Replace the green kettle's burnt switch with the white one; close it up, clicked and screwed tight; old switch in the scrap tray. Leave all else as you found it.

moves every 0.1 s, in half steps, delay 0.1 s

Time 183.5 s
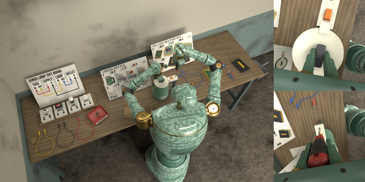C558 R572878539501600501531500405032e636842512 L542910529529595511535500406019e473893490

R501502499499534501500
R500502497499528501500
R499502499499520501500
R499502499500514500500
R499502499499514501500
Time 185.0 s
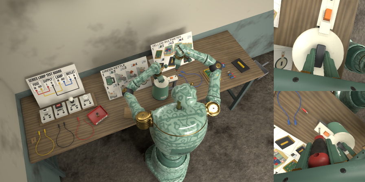C558 R573878539500600500465501406032e636845513 L542910529529595511535500406019e473893490

R499502499499526501500
R500502497499518501500
R500502497500516503500
R501502499499514501500
R500502500499514501500
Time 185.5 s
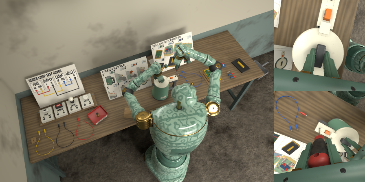C558 R573878539500600501449501414032e636846514 L542910529529595511535500406019e473893490

R499502499499516501500
R499502499499522501500
R499502499499528501500
R499502499499522501500
hold
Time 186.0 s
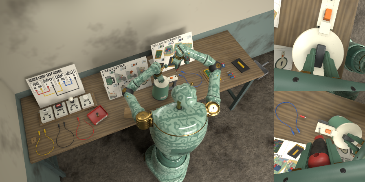C558 R573878539501600500435501424032e636847514 L542910529529595511535500406019e473893490

hold
R499496499
R499490499499496501500
R500488497499458501500
R501494499499414501500
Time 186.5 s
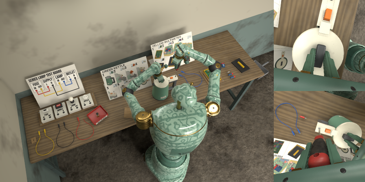C558 R572877539500600500438500422032e636846514 L542910529529595511535500406019e473893490

R501498501500394500500
R500500500500392500500
R500498500500394500500
R500498500500392500500
R499498499501392499500e499490496
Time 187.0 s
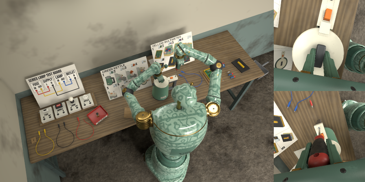C558 R572877539500600499531500405032e636842512 L542910529529595511535500406019e473893490

R499500499501392499500
R500498500500392500500
R501498499500392500500
R501498499500394500500
R500498500500394500500
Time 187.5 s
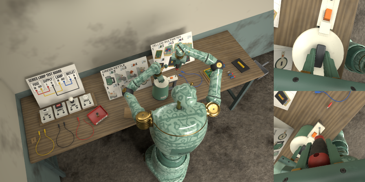C558 R572877539500600500597500477032e636838510 L542910529529595511535500406019e473893490

R499500499499392499500
R499500499500392500500
R500498497500392500500
R501500499500400500500
R501506499500436500500
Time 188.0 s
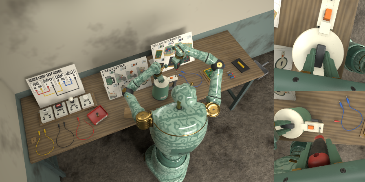C558 R572877539500600500571500570032e636835509 L542910529529595511535500406019e473893490

R500512500
hold
R499504499499500501500
hold
hold
R499504499499514501500
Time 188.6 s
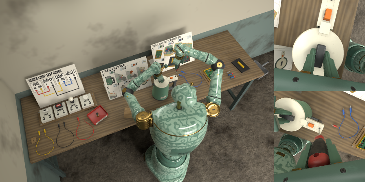C558 R572878539500600500557499582032e637835509 L542910529529595511535500406019e473893490

R499504499499528501500
R499504499499532501500
R499504499499532501500
R499504499500534503500
R500504500500534503500
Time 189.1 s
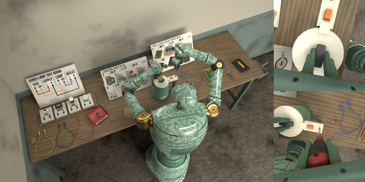C558 R572878539501600501574499567032e636835509 L542910529529595511535500406019e473893490

R500498500500500500500 L500498500500500500500
L499498499500496500500
hold
hold
hold
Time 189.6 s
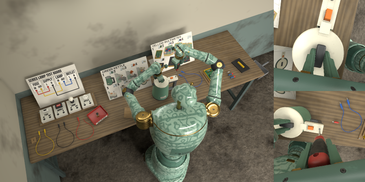C558 R572878539500600501575499566032e637835509 L542910529529595511534501406019e473893490

R500490497 L499498499500500500529
R500480497
R500472497 L499486499500498500500
R500470497 L500470497500496500500
R499474496499502499500 L500454497497486497500
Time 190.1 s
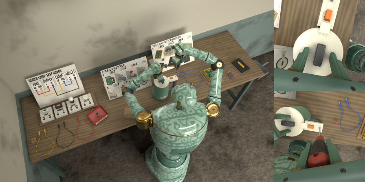C558 R572874539501600500575499566032e636833508 L542908529529595511535500406048e473892490

R497480494499506499500 L500444494492472494500
R497488497499506499500 L498450489488452490500
L496462487484434485500
L497470484480426481500
R500498497499502499500 L497472484478424479500
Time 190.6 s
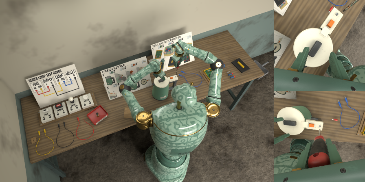C558 R572870539502600499577499564032e634831507 L542896527533593514570486429048e468880490

R492496488490522495500 L497474484476424479500
R484494477483546491500 L497474484476424479500e474476486
R477500469476562489500 L495472486474426478500
R473506465471572489500 L495472486473426476500
R472510463468574494500 L497472484471426475500
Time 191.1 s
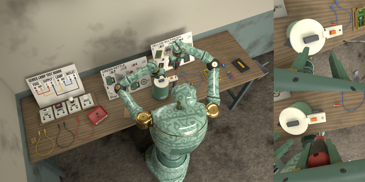C558 R569870534505599486592500538032e627830507 L541889523540590520592462489048e460873486

R468510462466574498500 L498474483471428475500
R465510464467576503500 L499474484469428474500
R463510466469576507500 L497472484467428473500
R462508467468576513500 L497472484466430471500
R462506470471576518500 L497470484466430471500
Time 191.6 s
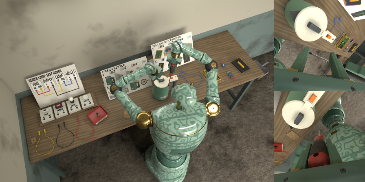C558 R558873524481588457592500461032e628843513 L540881519547584526556449565048e453865480

R462506473473574521500 L497472484465430470500
R464504476478568523500 L497472484463432469500
R472502485485550519500 L497472484463434469500
R483500491490530512500 L497472484462434467500
R492500494495514507500 L497474484462438467500
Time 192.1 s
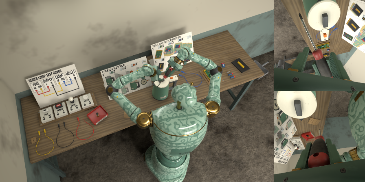C558 R550875519443573462555500417032e642863516 L539873515554578531489470595048e447857473

L495476486465444470500
L496480490473458479500
L499488493482474486500
L502494496493488493500
L499498499497496497500
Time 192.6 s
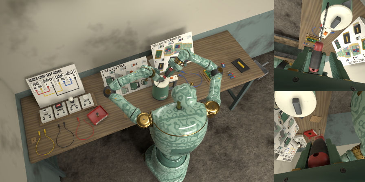C558 R549875518440571463552500415032e644865516 L538869512557574534449500586048e444852467

hold
hold
R500496500 L501498499
R500488497e499492499 L502488496e503496503
R502472496e499474493 L502470496501500501500e504486502
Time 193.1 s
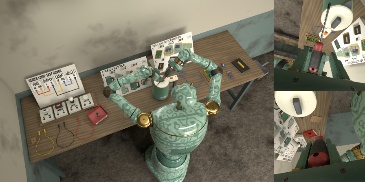C558 R549874518440571463552500415032e644865516 L538868512557574534448501585048e444852467

R502454496e499454487 L502456496e506470497
R502446496e498442486 L502448496e506460495
R500448497501502499500e499444487 L500448497e505460493
R499456501e499452490 L499458501e504464496
R500468503e499464490 L500468503e503474494
